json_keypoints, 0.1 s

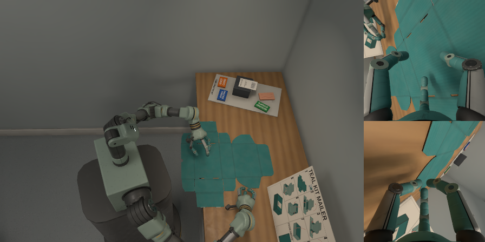R 583 -207 895, 50 68 -53, 33 42 85, 12, tips 0 -14 147, 12 7 146, -12 7 146. L 466 80 904, 8 -70 -71, -89 28 -37, 74, tips 0 45 146, 39 -22 147, -39 -23 147. Base. Camera 67 -612 2356, 20 53 -82, 93 -36 0
{"right": {"points": [522.3, -288.6, 959.0, 577.4, -213.6, 881.6, 587.7, -200.3, 908.3], "thumb": [0.0, -14.0, 146.7], "index": [12.1, 6.5, 146.3], "middle": [-12.0, 6.5, 146.3]}, "left": {"points": [457.2, 164.4, 988.8, 424.9, 93.0, 886.5, 508.0, 67.0, 921.4], "thumb": [0.0, 44.8, 146.5], "index": [38.9, -22.3, 146.7], "middle": [-39.0, -22.7, 146.7]}, "base": [0.0, 0.0, 0.000]}

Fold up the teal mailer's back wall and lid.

{"right": {"points": [528.0, -292.3, 958.6, 581.3, -214.4, 882.7, 590.6, -200.7, 910.1], "thumb": [0.0, -14.5, 146.4], "index": [12.2, 6.6, 146.4], "middle": [-12.2, 6.6, 146.4]}, "left": {"points": [453.4, 161.1, 987.8, 417.1, 88.3, 887.7, 501.2, 61.3, 921.4], "thumb": [0.0, 44.9, 146.4], "index": [39.1, -22.9, 146.6], "middle": [-39.0, -22.9, 146.6]}}
